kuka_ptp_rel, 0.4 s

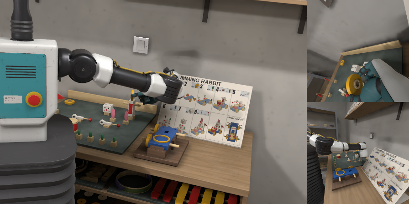R joints 2 75 71 142 -61 16, 449 -486 165, 17 96 -22, 91 -25 -35, 32, tips 15 14 124, 14 78 125, 6 45 63, -10 43 56, -22 42 51. Torso joints 343. Base. Camera -1136 -70 690, 90 -29 -32, -28 -96 9

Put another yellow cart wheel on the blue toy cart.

PTP_REL {A1 0.06, A2 -0.05, A3 -0.32, A4 0.11, A5 -0.26, A6 -0.20}
GRIP(17.6)
SET_base({forward -2.3, left -3.2, turn_left -0.46})
